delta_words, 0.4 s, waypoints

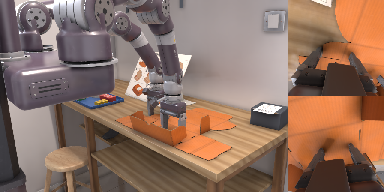R 103 413 968, 0 100 0, 66 0 -75, 82. L 56 413 1166, 3 100 -3, 67 -4 -74, 92. Base. Camera 428, -1 26 96, 100 3 0

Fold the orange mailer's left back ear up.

R left 1 down 8 near 2 tipnear 1 open 1 L right 6 up 2 near 6 cw 1 B500501500
